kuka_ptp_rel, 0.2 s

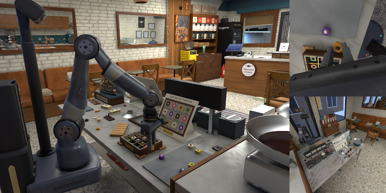R joints 21 23 105 0 52 34, 402 -130 93, 1 -1 -100, -81 -58 0, 25. Torso joints 445. Base. Camera 19 -913 561, 40 88 -26, 91 -42 -3

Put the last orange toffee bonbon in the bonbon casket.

PTP_REL {A1 -6.27, A2 -2.54, A3 3.74, A4 -0.13, A5 -1.29, A6 -2.40}
GRIP(24.0)
